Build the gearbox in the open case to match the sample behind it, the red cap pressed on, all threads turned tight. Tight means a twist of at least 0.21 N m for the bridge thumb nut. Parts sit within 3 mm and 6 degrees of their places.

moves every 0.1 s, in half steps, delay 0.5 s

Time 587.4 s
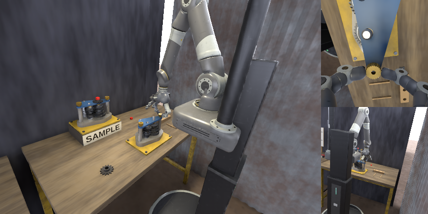C522 R510607480500600500435500576027t500471658i530625657m500521661r470624657e534447449

R500500500500606500500i500492505r500492505
R498500501500576500500i500492505r500492505
R500502500502530499500i500492505r500492505
Ri500492505r500492505
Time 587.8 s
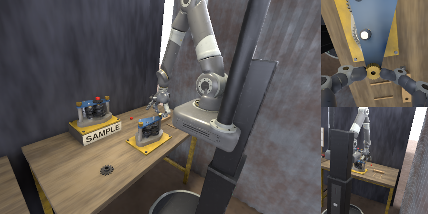C522 R510607480500600500450500587023t500474657i530617663m500520659r470617663e532447448

R501502502500502500500i500492505r500492505
Ri500492504r500492504
hold
hold
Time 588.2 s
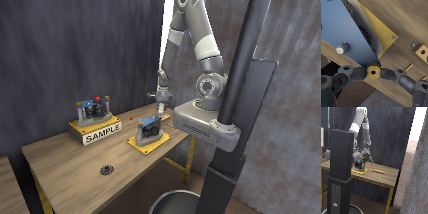C522 R510607480500600499510501599022t500474657i530607669m500520659r470608669e529447445

R501502502502512499500i500497501r500497501
R501502502502526499500t500516492m500474484
R500502503500524500500t500508497i500499500m500487494r500499500
R498502501500512500500t500499500i500502499m500500501r500502499
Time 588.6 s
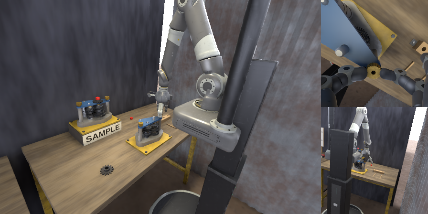C522 R510607480500600499511501599022t500475657i530598675m500520659r470598675e529447445

Rt500498500m500501500
R500502500t500497500m500503500
Rt500496500m500503500
Rt500495501i500511495m500507500r500511495
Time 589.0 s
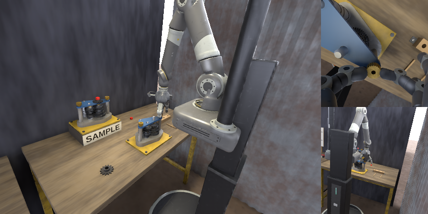C522 R510607480500600500522500598022t500475657i530595676m500520659r470595676e528448444

Rt500495501i500516491r500516491
Rt500499501i500516490m500504500r500516490
R500498500i500516489r500516489
R500480500t500502500i500513490r500513490
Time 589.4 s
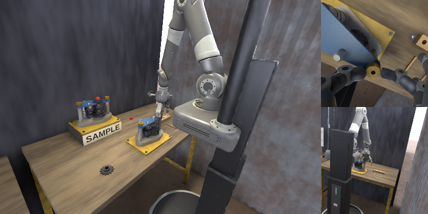C522 R510607480500600500525500597027t500472657i530596675m500522660r470596675e528448444

R496462495i500510492r500510492
R483458475500496500500
R465464451500490500500i500503497
R446476426500486500500r500502499
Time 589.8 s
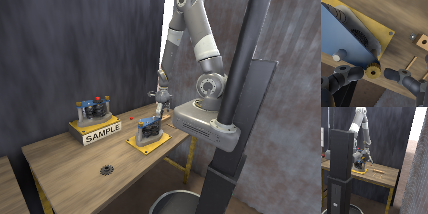C522 R510607480500600500525500597037t500468658i530612667m500528660r470612667e528448444

R434486407499482498500t500499500m500501500
R429494401499480498500
R428500399500480500500
R429508398498482501500m500501500
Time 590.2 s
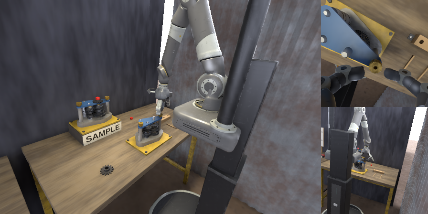C522 R507599476500600500523500597036t500470657i530623658m500528660r470623658e533443435

R429514398498482501500
R431524400498482501500
R430532402498482501500
R434544404498484501500
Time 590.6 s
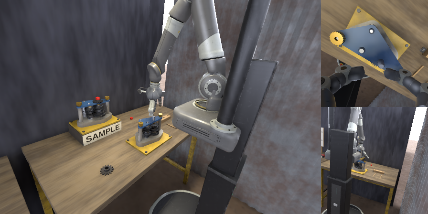C522 R493597456501600500509500600037t500469658i530624657m500529660r470625657e531442424

R437552407498486501500
R439560411497486502500
R440564412497486502500
R441568414498486501500
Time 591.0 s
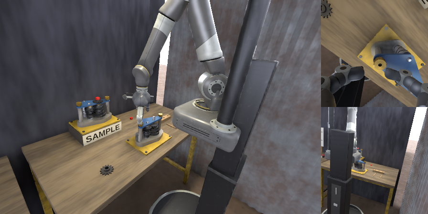C522 R477601433501600501495499600038t500469658i530624657m500529660r470625657e520446416

R443570415500488503500e434564457
R448572422500488503500
R452574431498488501500
R468564454
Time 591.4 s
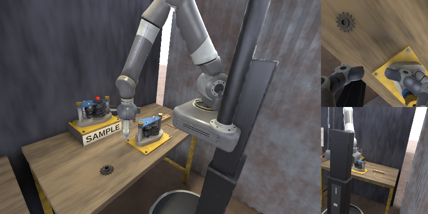C522 R463613413501600500484500599038t500469658i530624657m500530660r470625657e504457407

R483550478500498503500
R494528492498498504500
hold
hold
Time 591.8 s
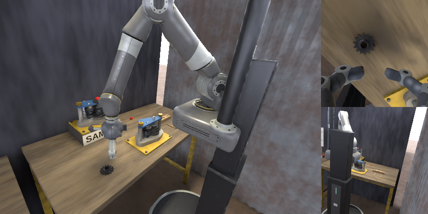C522 R450629394501600500474500597038t500469658i530624657m500530660r470625657e490472396

R500500503
hold
R501510502
R501520502t500501500m500498500
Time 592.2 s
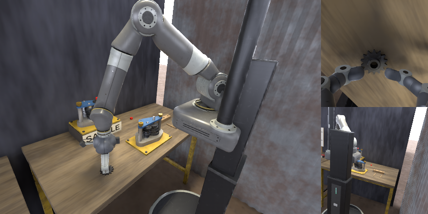C522 R447638389500600500471500596038t500469658i530624657m500530660r470625657e486478394

R501522502t500503500i500499501m500496499r500498501
R501518502t500501500i500501500m500498500r500499500
R501510502t500503499i500499502m500495498r500498501
R498502501501500502500t500500501i500501500m500501500r500502499
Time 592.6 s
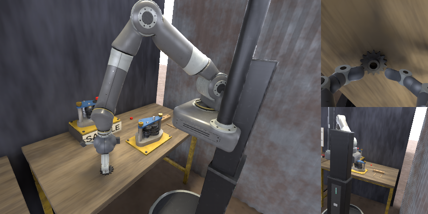C522 R446638389500600499471501596038t500469658i530624657m500530660r470625657e485479395

hold
Rt500502500m500498501
Rt500505500m500496501
hold
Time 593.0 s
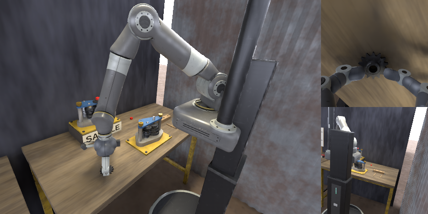C522 R447643389500600499471501596033t500470657i530625657m500527660r470623658e483482395

R502500499t500504500m500495500
Rt500498500m500495500
Rm500495500
Rm500495500
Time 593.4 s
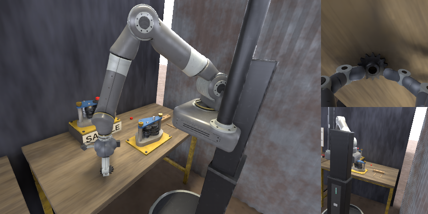C522 R447643390500600500471500596032t500471658i530625657m500526660r470625657e483482394

Rt500503499i500498501m500497498r500499500
Rt500509497i500495504m500490495r500497503
Rt500514494i500493506m500484490r500493506
Rt500514494i500492506m500481489r500492506
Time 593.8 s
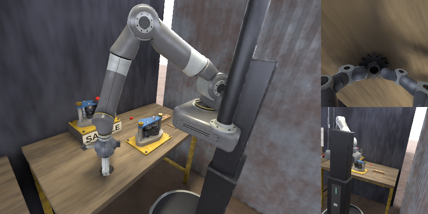C522 R447643389499600500471500596023t500474658i530625657m500520660r470624657e483482394

Rt500515493i500492506m500480488r500491507
Ri500492506r500492506
Ri500492505m500479488r500492505
Ri500492505r500495503
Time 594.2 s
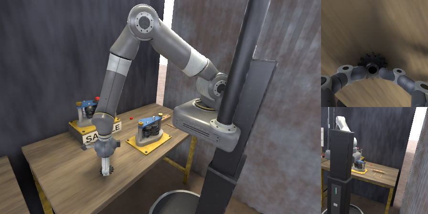C522 R447643389500600500471500596022t500473658i530622659m500519660r470621661e483482394

Ri500492505r500496502
R500494503i500492505r500494503
R500486503i500492505r500494504
R506468508500498500500i500492504r500493504
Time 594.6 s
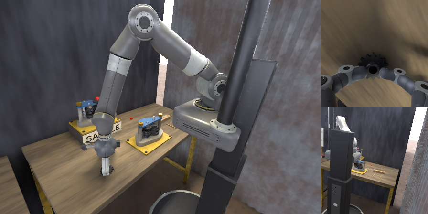C522 R447643389500600500471500596022t500474659i530613666m500519660r470611668e483482394

R513450517500496500500
R526432538500492500500i500496502r500499500
R539422558502488499500i500497501r500499500
R545420569502488499500
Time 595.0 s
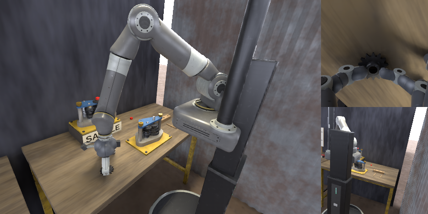C522 R447642390500600500471500596022t500474659i530603672m500519660r470604672e484481394

R548422572499486498500r500497501
R550424572499486498500
R552426578500486497500r500496501
R552430578500484497500
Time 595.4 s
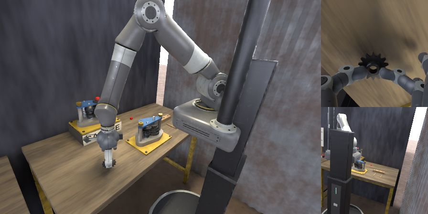C522 R451630396499600500467500594022t500474659i530596676m500519660r470599675e493468401

R554434580500484497500
R557440585502484499500
R560448588502484499500
R561458592500482497500
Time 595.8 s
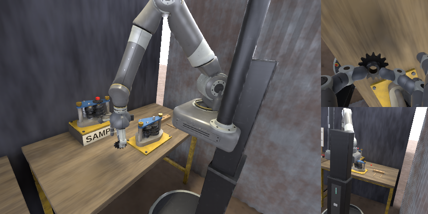C522 R462612412499600500457500590022t500474659i530594676m500519660r470596676e508453413

R560470595500482497500
R563480595500482497500
R564488597502482499500
R559500591502484499500
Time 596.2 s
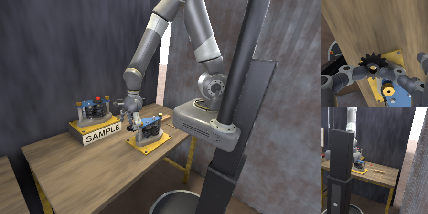C522 R474598430499600500446499584022t500474659i530594676m500519660r470594676e527443422

R552510578502486499500
R534522554502490499500
R519528528
R507518512502498499500
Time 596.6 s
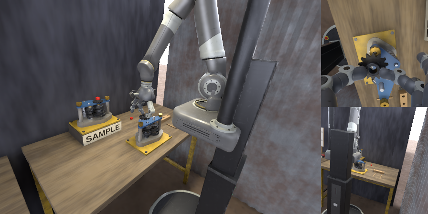C522 R488592451499600500435500576022t500474659i530594676m500519660r470594676e538440428

hold
R500500500
hold
hold
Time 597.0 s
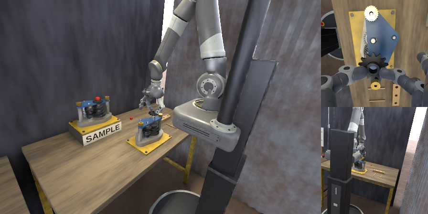C522 R498596465499600500428500569022t500474659i530594676m500519660r470594676e537442434

R498504501496500498500
R498510501492500496500
R498514501493500498500
R500516500
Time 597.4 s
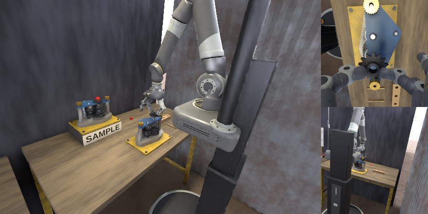C522 R499597466500600500427500569022t500474659i530594676m500519660r470594676e536442435

R502520499
R500524500
R500524500
R500520500
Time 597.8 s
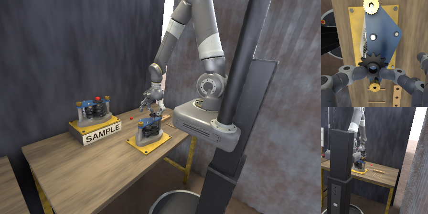C522 R499599466502600496427504569022t500474659i530594676m500519660r470594676e534444438

R502510499
R500502500t500515492m500480489
hold
hold
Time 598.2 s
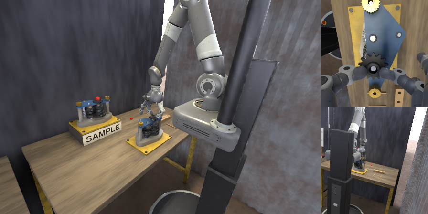C522 R499604466502600496427504569022t500474659i530594676m500519660r470594676e529446442

Rt500514492m500481490
Rt500507497m500490496
R500498500t500499500m500499500
Rt500498500m500502500
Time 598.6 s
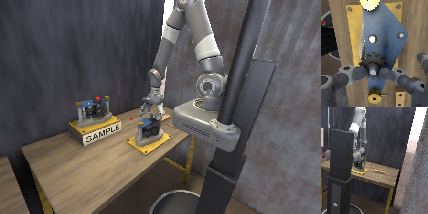C522 R499606466501600496427504569021t500474659i530594676m500519660r470594676e528447443

Rt500497500m500503500
Rt500495500m500505500
Rt500493500i500513494m500509500r500513494
Rt500496499i500517491r500517491
R500498500i500520488r500521488
R500492500t500500499i500516489r500518488
R497486502i500514489r500513490
R491476512500504500500i500510492r500508493
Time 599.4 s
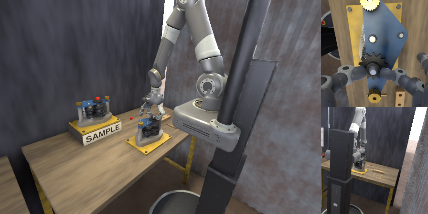C522 R499606466501600496427504569028t500471659i530594676m500522661r470594676e529447443

R481476527500508500500r500505496
R465488550500512500500
R449504572500516500500t500501500m500498499
R439522582500520500500t500504499i500498502m500495498r500497502
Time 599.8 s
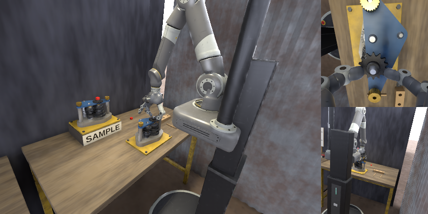C522 R499605466501600496427504569037t500468658i530616664m500529661r470618663e530446441

R436532584503522500500t500501500i500501500m500498499r500499500
R438538583503522500500t500501500m500501500r500501499
R436542581504524502500m500502501
R438546583504524502500
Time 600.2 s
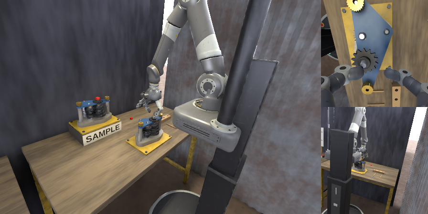C522 R493601475501600496433503574038t500468658i530624657m500529661r470625657e527448444

R438548580504522502500i500501499
R438550580504522502500
R438550580504522502500
R440552579504522502500
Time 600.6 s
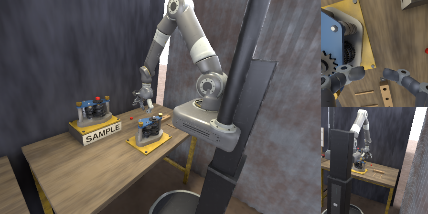C522 R479608493501600497446503584034t500470658i530624657m500527659r470624657e514460456

R442556575504520502500
R445560570504518502500
R455558557503516500500
R472550536503510500500
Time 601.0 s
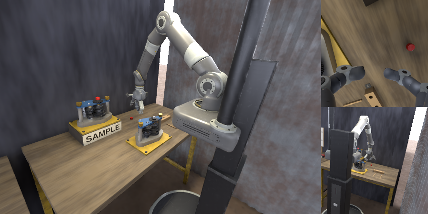C522 R465619512501600498462502592034t500470658i530623658m500528660r470625657e503477465

R487538515502504503500
R496518505502502503500
hold
hold
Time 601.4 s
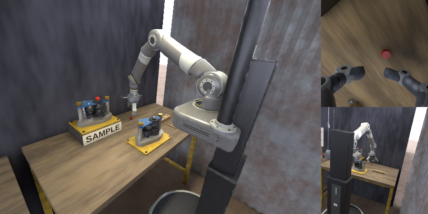C522 R453632528501600499476501597034t500470658i530623658m500528660r470625657e495497473

hold
R500508497
R499518498
R499520498
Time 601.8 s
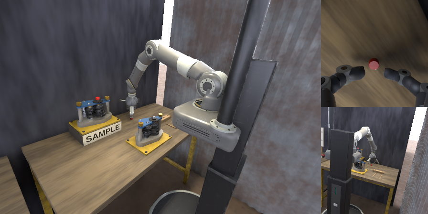C522 R450639532501600500480500598034t500470658i530623658m500528660r470625657e494502474

R500516500
R500512500t500502500i500500499m500497499r500498502
R500510500i500501499m500498500r500499500
Rm500497499r500499501
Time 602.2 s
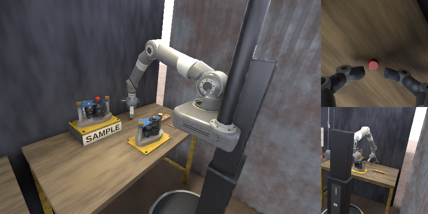C522 R450640531500600500480500598034t500470658i530623658m500528660r470625657e493503474

R500502500t500499500m500500501r500501499
Rt500501499i500503498m500497499r500499501
Rt500502500i500503497m500497500r500500499
Rt500505500m500495500
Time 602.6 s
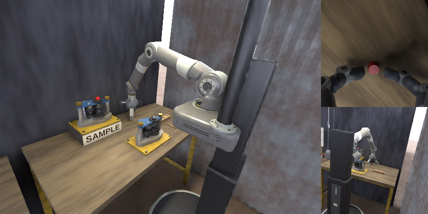C522 R450643531500600500480500598033t500471658i530622660m500527660r470625657e493506475

Rm500496501r500502499
Rt500504500m500496500
Rt500503500m500495500
Rt500503500m500495500
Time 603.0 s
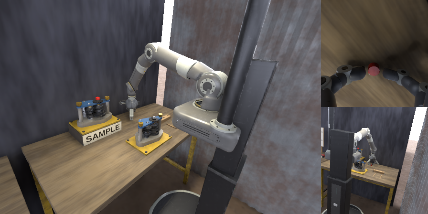C522 R450644531500600500480500598030t500472657i530623659m500525660r470624658e493506475

Rt500504500m500495500
Rt500499500m500499500
Rt500501499i500498502m500497498r500498502
Rt500503497i500493506m500494496r500494505
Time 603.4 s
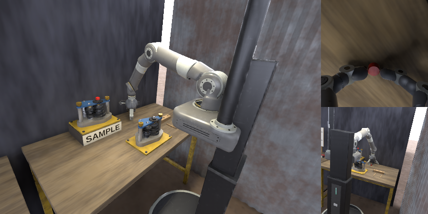C522 R450644531500600500480500598021t500476658i530625657m500520660r470625656e493506475

Rt500504498m500493496r500493506
Ri500492506r500493506
Rt500506497i500492506m500492496r500492506
Ri500492506r500492506
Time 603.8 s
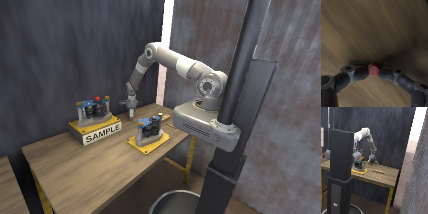C522 R450644531500600500480500598017t500477658i530625657m500517661r470625657e493506475

Ri500492505r500492506
Ri500492505r500492505
R500498500i500492505r500493505
R500492500i500492505r500496502
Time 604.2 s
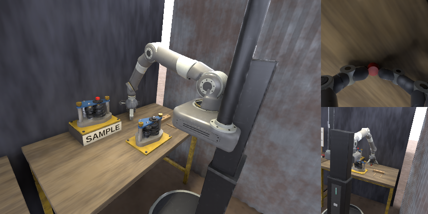C522 R450644531500600500480500598017t500477658i530617663m500517660r470618663e493506475

R502484499i500492505r500496502
R509468488500496500500i500494503r500501499
R519452475500494500500
R535438453500490500500
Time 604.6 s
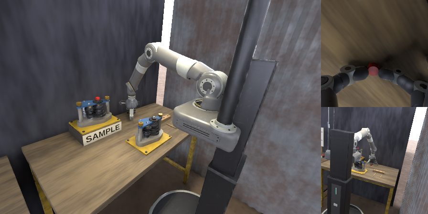C522 R450644531500600500480500598017t500477658i530607670m500517660r470608670e493506475

R550434434500484500500i500497501
R557434423500482500500
R560436421499482498500
R562440420498482497500
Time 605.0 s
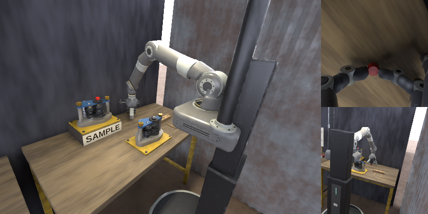C522 R451639530500600500478500598017t500477658i530598675m500517660r470601675e494498473

R562442420498482497500
R562442417499482498500
R562444417499482498500
R562444417498480497500
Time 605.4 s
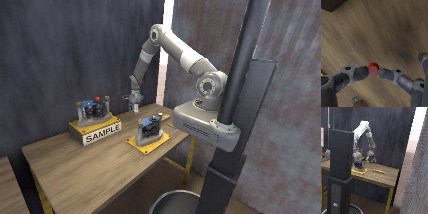C522 R462624515499600501467498594017t500477658i530596676m500517660r470603673e503476464

R562446417498480497500
R564448416498482497500
R564454416498482497500
R557466426499482498500
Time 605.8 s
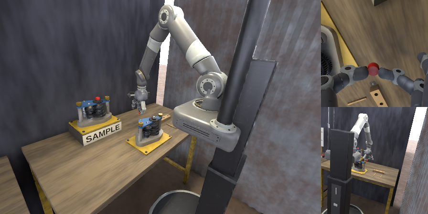C522 R476611497499600501454498589017t500477658i530595676m500517660r470603673e515458452

R547480439499486498500
R531500461498492497500
R515516481498494497500
R505516494
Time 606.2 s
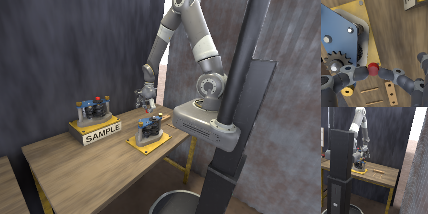C522 R490599478499600501441499581017t500477658i530595676m500517660r470603673e530445438

hold
hold
hold
R498508501
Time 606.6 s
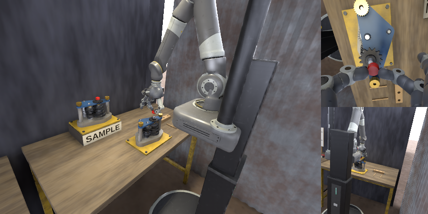C522 R499596466500600501434499575017t500477658i530595676m500517660r470603673e536442433

R498516501
R498518501
R498514501
R500514500
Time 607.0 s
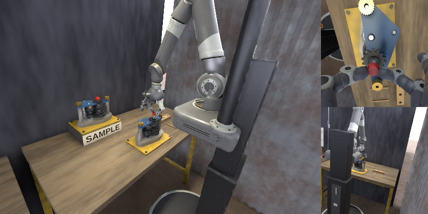C522 R499598466500600500433500574017t500477658i530595676m500517660r470603673e535442434

R500514500
R500512500
R499512498
hold
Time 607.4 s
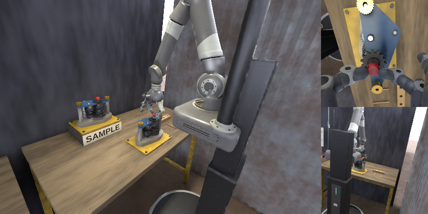C522 R499601466500600500433500575017t500477658i530595676m500517660r470603673e532444436

R500508500
hold
hold
R500502500
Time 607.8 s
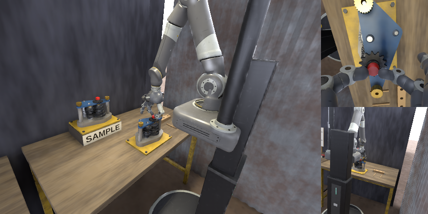C522 R498603466500600500433500575017t500477658i530595676m500517660r470603673e530445438

R500498500
R500494500
R499492498
R499492498
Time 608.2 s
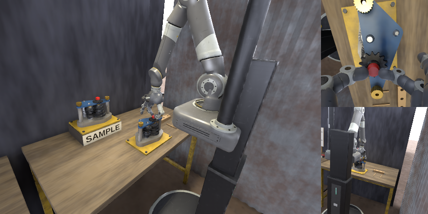C522 R499604466500600500433500575018t500477657i530595676m500517659r470603673e529445438

R500494500
hold
hold
Rt500505498m500493497r500504498
